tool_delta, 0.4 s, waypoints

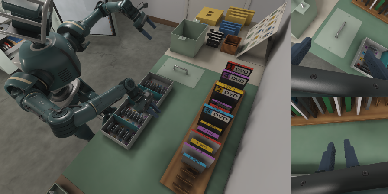R 8 726 449, 63 72 -28, -40 0 -92, 20. L -1 599 960, 68 71 -17, -24 0 -97, 110. Base. Camera 892, -6 79 61, 100 7 0

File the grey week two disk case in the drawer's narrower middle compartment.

R545491542503503497500 L500501500499500499500 B500500500
